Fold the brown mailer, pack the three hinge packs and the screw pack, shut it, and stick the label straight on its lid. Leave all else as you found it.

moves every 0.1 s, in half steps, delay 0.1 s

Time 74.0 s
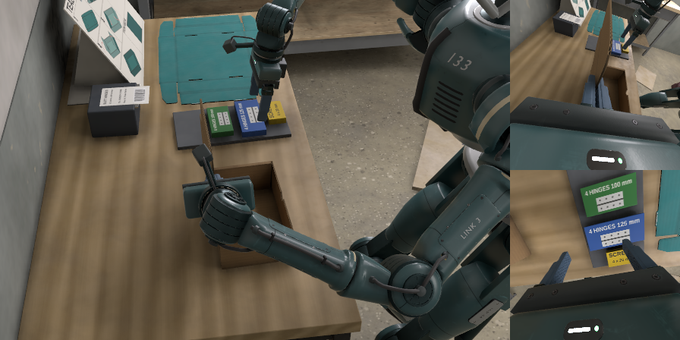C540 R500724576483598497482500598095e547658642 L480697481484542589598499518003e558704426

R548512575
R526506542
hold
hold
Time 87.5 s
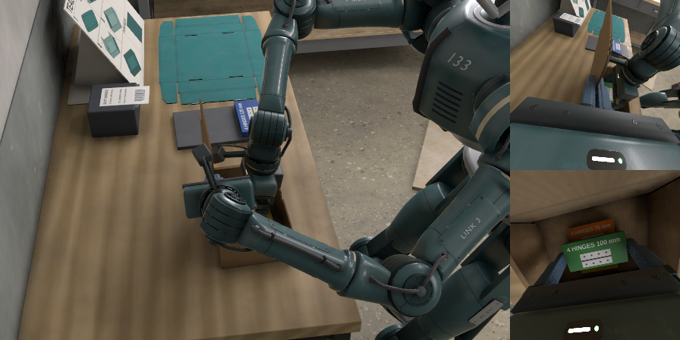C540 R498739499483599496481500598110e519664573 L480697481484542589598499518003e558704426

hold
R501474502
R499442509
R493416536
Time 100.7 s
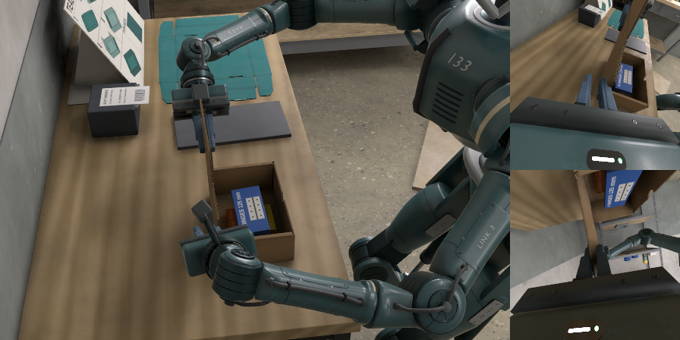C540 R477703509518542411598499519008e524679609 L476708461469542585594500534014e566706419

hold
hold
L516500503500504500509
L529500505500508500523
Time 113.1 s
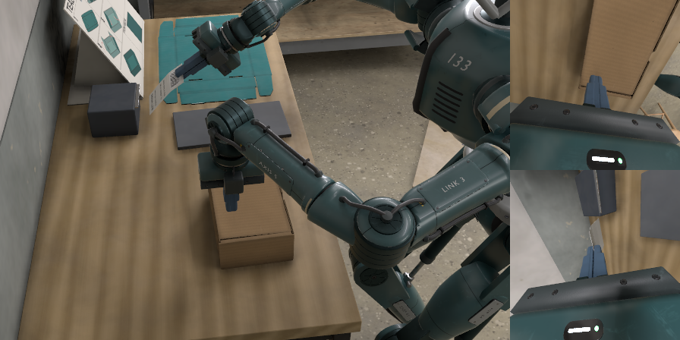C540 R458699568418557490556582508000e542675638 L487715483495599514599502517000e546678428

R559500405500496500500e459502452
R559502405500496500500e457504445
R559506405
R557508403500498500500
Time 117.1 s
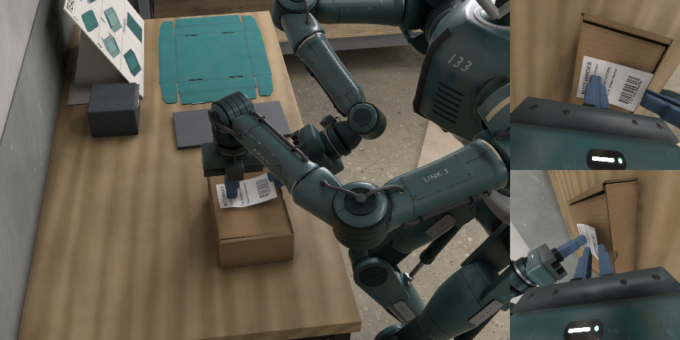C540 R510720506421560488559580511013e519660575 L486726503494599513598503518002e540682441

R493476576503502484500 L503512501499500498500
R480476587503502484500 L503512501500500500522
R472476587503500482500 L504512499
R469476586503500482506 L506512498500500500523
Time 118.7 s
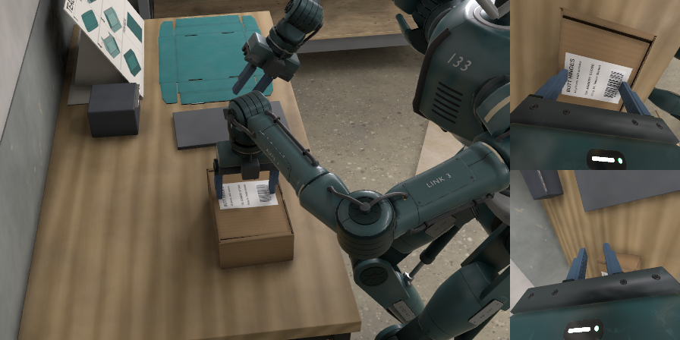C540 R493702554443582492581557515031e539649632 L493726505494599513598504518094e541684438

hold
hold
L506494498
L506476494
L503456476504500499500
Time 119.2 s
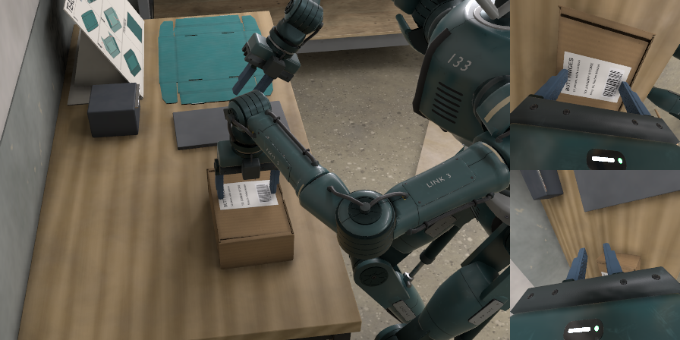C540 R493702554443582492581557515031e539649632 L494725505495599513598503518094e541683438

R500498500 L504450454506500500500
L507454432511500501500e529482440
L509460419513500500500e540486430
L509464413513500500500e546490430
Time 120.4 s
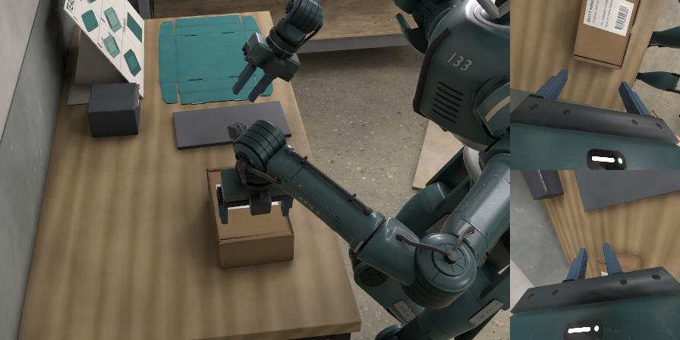C540 R493702554443582492581557515031e539648632 L498703465494594534598500517094e562677409

hold
L500500500
hold
hold
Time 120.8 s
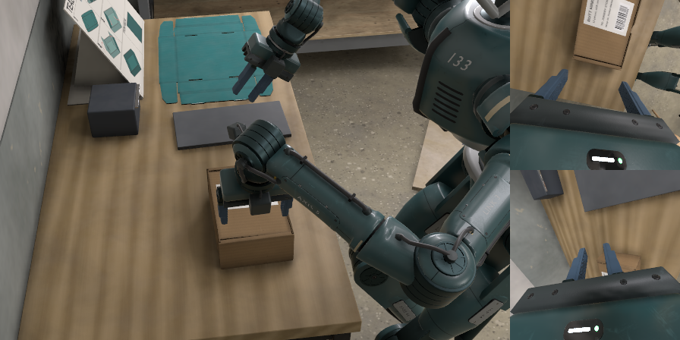C540 R493702554443582492581557515031e539648632 L498703465494594534598500517094e562677409

hold
hold
hold
hold
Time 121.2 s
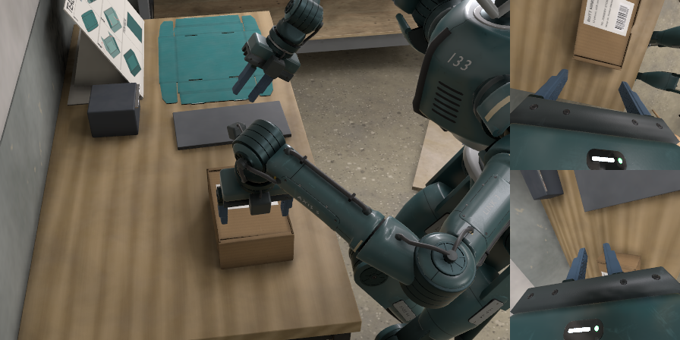C540 R493702554443582492581557515031e539648632 L498703465494594534598500517094e562677409

done
